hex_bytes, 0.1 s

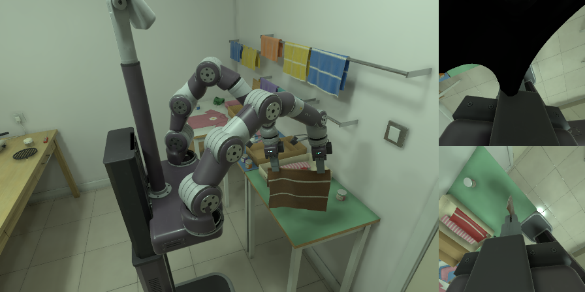R 364 616 829, 20 98 -5, -28 1 -96, 2. L 196 628 874, 19 98 -6, -27 -1 -96, 8. Base. Camera 927, -3 50 86, 100 6 0

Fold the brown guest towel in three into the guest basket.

8087F180180380B7D0F7C8088127F68008087CFF2D800800800
